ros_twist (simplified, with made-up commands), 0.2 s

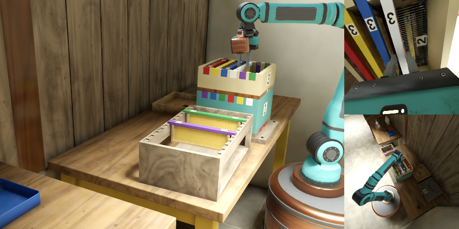R 492 58 300, 0 0 -100, -93 38 0, 27. Camera 674 1708 609, 7 -94 -32, -100 -9 3

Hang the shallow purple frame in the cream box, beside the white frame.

twist: {linear: {x: 0.002, y: 0.007, z: 0.067}, angular: {x: 0.00, y: 0.00, z: 0.00}}
gripper: {position: 0.034}
